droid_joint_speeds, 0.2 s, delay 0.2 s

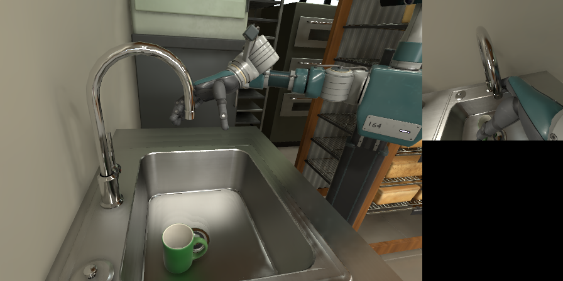R joints 81 77 -63 115 48 -83 119, 573 -375 1115, 64 23 -74, 33 -94 -1, 96, tips 15 -12 123, 21 106 124, 4 106 125, -13 107 122, -28 104 102. Torso joints 658. Camera 943 -105 1296, -76 -48 -44, -56 83 6

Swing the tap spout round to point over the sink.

[0.01, -0.10, 0.00, -0.03, -0.04, -0.05, 0.03, 0.00, 0.000, 0.000, 0.000, 0.000, 0.000, 0.000, 0.000, 0.000, 0.000, 0.000, 0.000, 0.000, 0.000, 0.000, 0.000, 0.000]
